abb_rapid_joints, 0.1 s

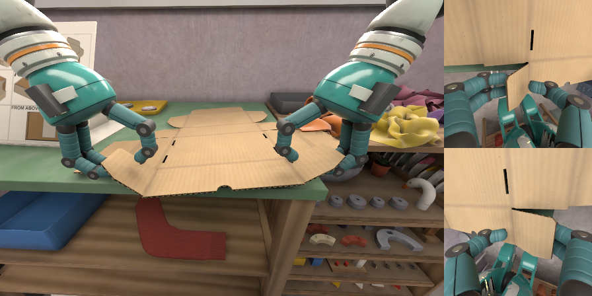R joints 75 66 -65 115 -87 67 -29, 414 -126 890, -3 36 -93, 1 -93 -36, 30, tips 0 -24 130, 12 22 130, -12 23 130. L joints 94 72 -92 118 -79 50 -30, 410 141 890, 0 -37 -93, 2 -93 37, 30, tips 0 24 130, 12 -23 130, -12 -23 130. Torso joints 464. Base. Head 0 29. Camera 198 0 1039, 88 0 -48, 0 -100 0
T_ROB_R: MoveAbsJ [75.0,66.1,-65.3,115.2,-86.6,66.6,-28.6], vmax, fine, tool0;
T_ROB_R: g_MoveTo 29.7;
T_ROB_R: Set_thumb [0.0,-24.2,129.7];
T_ROB_R: Set_index [11.5,22.3,130.4];
T_ROB_R: Set_middle [-11.5,22.8,130.1];
T_ROB_L: MoveAbsJ [94.4,72.4,-91.9,117.9,-79.3,49.8,-29.9], vmax, fine, tool0;
T_ROB_L: g_MoveTo 30.1;
T_ROB_L: Set_thumb [0.0,24.0,129.6];
T_ROB_L: Set_index [11.5,-23.1,130.4];
T_ROB_L: Set_middle [-11.5,-23.3,130.2];
Set_torso [463.8];
Set_base [0.0,0.0,0.0];
Set_head [0.0,28.5];

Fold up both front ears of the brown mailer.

T_ROB_R: MoveAbsJ [74.5,63.3,-64.6,114.7,-86.6,63.9,-27.4], vmax, fine, tool0;
T_ROB_R: g_MoveTo 30.1;
T_ROB_R: Set_index [11.5,23.2,130.4];
T_ROB_R: Set_middle [-11.5,22.2,130.1];
T_ROB_L: MoveAbsJ [94.5,68.9,-91.9,117.6,-79.3,45.8,-27.4], vmax, fine, tool0;
T_ROB_L: g_MoveTo 30.2;
T_ROB_L: Set_index [11.5,-22.9,130.4];
T_ROB_L: Set_middle [-11.5,-22.5,130.1];
Set_torso [464.6];
Set_base [-0.2,0.2,0.0];
